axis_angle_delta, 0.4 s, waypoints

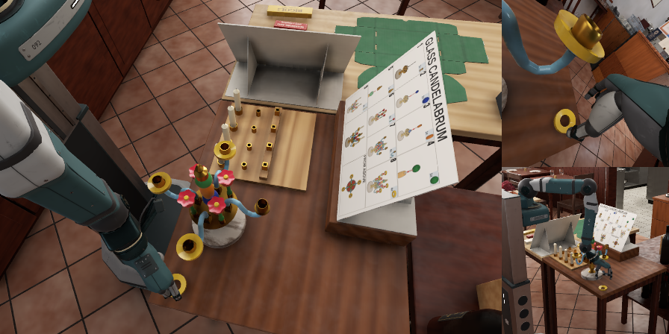R 380 -302 83, -1 -1 -100, 72 -70 0, 47, tips 15 4 125, 15 89 126, 6 43 74. Base. Camera 624 -380 799, -15 50 -86, 98 21 -5

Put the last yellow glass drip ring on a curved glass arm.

position: -0.5 0.0 -6.8; rotation: 0.27 -0.42 -0.86 1.7; gripper: 4.7; thumb: 0.0 0.0 0.0; index: 0.0 0.0 0.0; middle: 0.0 0.0 -0.1
base: 0.0 0.0 0.0
